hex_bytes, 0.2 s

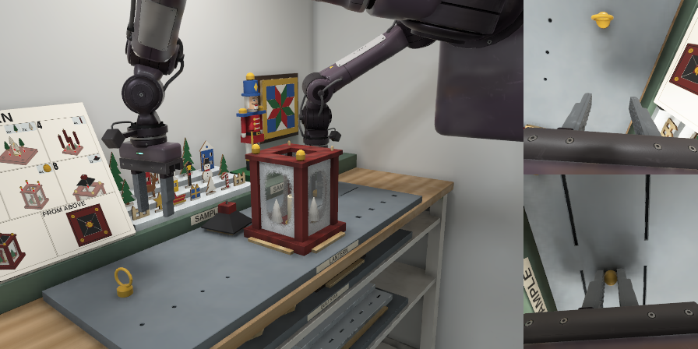R 139 357 1146, 0 100 0, 76 0 -64, 17. L -205 258 761, 0 100 0, -87 0 50, 52. Base. Camera 391, -1 26 97, 100 3 0

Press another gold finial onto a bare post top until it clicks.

7F0803720800800800FFF80080080080080080087B800800800
